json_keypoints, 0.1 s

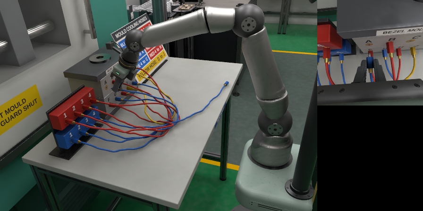R 620 99 149, 50 -1 -87, -2 -100 0, 16. Base. Camera 47 943 664, 37 -77 -52, -92 -39 -8
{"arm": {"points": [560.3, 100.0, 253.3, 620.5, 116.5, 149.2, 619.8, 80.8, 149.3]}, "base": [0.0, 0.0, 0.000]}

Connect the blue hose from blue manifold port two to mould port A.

{"arm": {"points": [565.4, 99.7, 253.4, 625.3, 108.2, 149.3, 624.9, 88.2, 149.3]}}
